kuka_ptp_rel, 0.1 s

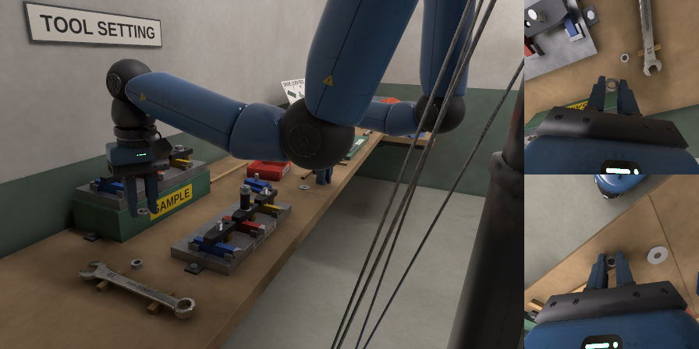R joints 28 -14 105 0 -91 -3, 311 -340 12, 0 0 -100, 43 90 0, 18. L joints 1 10 95 0 -104 -31, 498 219 103, 1 0 -100, 51 86 1, 24. Torso joints 826. Base. Camera 49 645 375, 41 -85 -33, -90 -44 3

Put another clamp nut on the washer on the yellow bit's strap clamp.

R: PTP_REL {A1 0.01, A2 0.01, A3 0.08, A4 -0.01, A5 -0.12, A6 -0.03}
R: GRIP(10.3)
L: PTP_REL {A1 -1.90, A2 -3.60, A3 4.89, A4 -0.01, A5 -1.28, A6 1.90}
L: GRIP(17.8)
